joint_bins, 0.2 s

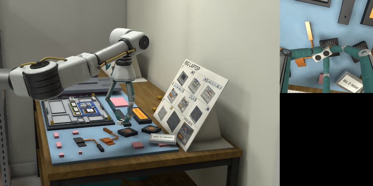R joints 113 55 -83 81 -88 103 -132, 642 -315 72, 1 -1 -100, 93 -36 1, 19, tips 0 -15 199, 14 8 199, -14 8 199. Torso joints 162. Base. Camera 255 -1649 553, 31 91 -27, 95 -32 1

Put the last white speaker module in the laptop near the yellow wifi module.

126 127 132 154 134 128 116 6 128 128 128 128 128 128 128 128 128 128 128 128 128
